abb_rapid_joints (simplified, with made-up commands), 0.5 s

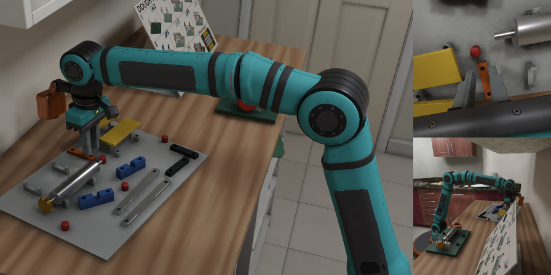R joints -7 18 81 0 81 4, 831 98 46, 0 0 -100, -6 100 0, 21. Camera 91 934 807, 38 -74 -55, -87 -49 6
MoveAbsJ [-7.3,17.8,80.9,-0.2,81.3,4.1], v10, fine, tool0;
g_MoveTo 21.4;

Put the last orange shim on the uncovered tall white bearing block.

MoveAbsJ [-7.4,17.9,82.5,-0.2,79.5,4.2], v30, fine, tool0;
